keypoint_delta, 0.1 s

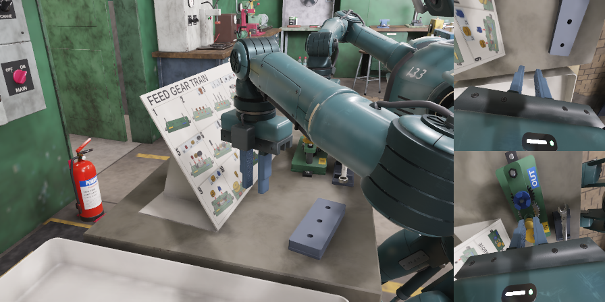R 234 312 921, 0 100 0, 93 0 -38, 16. L 43 287 535, 1 100 0, 78 -1 -63, 22. Base. Camera 1274, -1 39 92, 100 2 0

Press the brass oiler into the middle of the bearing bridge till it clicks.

R500502500515500494485500506 B500500500
